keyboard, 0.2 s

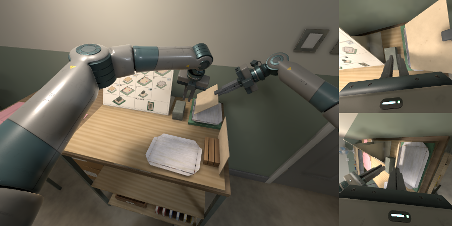R 242 380 588, -74 64 18, 63 76 -15, 1. L 90 406 583, -7 93 37, 96 17 -23, 16. Base. Camera 534, 0 66 75, 100 0 0

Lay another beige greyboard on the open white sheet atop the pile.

R> a4 f15 x1 L> x16
